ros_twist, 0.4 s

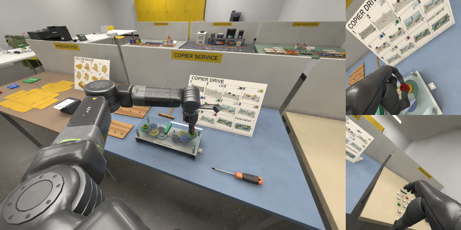R 405 -412 222, 42 2 -91, 91 4 42, 96, tips 15 -12 123, 21 106 124, 4 106 125, -13 107 122, -28 104 102. L 483 252 118, -24 -6 -97, -90 -35 25, 9, tips 17 -30 107, 19 -62 108, 6 -45 63, -10 -43 56, -22 -42 51. Base. Head 37 38. Camera 82 51 586, 60 47 -64, 60 -80 -3

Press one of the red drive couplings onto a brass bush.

right_twist: {linear: {x: 0.000, y: 0.000, z: 0.000}, angular: {x: 0.00, y: 0.00, z: 0.00}}
right_gripper: {position: 0.096}
right_thumb: {thumb_x: 0.000, thumb_y: 0.000, thumb_z: 0.000}
right_index: {index_x: 0.000, index_y: 0.000, index_z: 0.000}
right_middle: {middle_x: 0.000, middle_y: 0.000, middle_z: 0.000}
right_ring: {ring_x: 0.000, ring_y: 0.000, ring_z: 0.000}
right_little: {little_x: 0.000, little_y: 0.000, little_z: 0.000}
left_twist: {linear: {x: -0.011, y: -0.005, z: -0.004}, angular: {x: 0.01, y: -0.02, z: 0.00}}
left_gripper: {position: 0.000}
left_thumb: {thumb_x: 0.000, thumb_y: 0.000, thumb_z: 0.000}
left_index: {index_x: 0.000, index_y: 0.000, index_z: 0.000}
left_middle: {middle_x: 0.000, middle_y: 0.000, middle_z: 0.000}
left_ring: {ring_x: 0.000, ring_y: 0.000, ring_z: 0.000}
left_little: {little_x: 0.000, little_y: 0.000, little_z: 0.000}
cmd_vel: {linear: {x: 0.000, y: 0.000}, angular: {z: 0.000}}
head: {pan: 0.00, tilt: 0.00}
